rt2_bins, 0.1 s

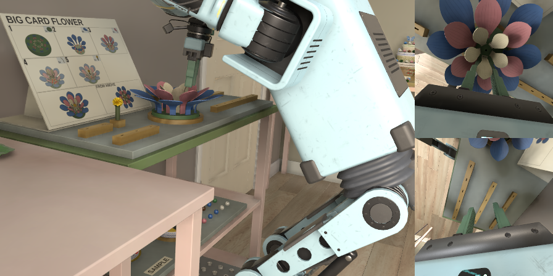R 457 -191 1061, 0 0 -100, 79 61 0, 40. L 371 36 925, 12 4 -99, 31 -95 0, 33. Base. Camera -244 1119 1085, 44 -86 -25, -88 -47 5

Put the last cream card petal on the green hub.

0 128 128 128 128 128 128 161 128 128 127 129 126 128 186 128 128 128
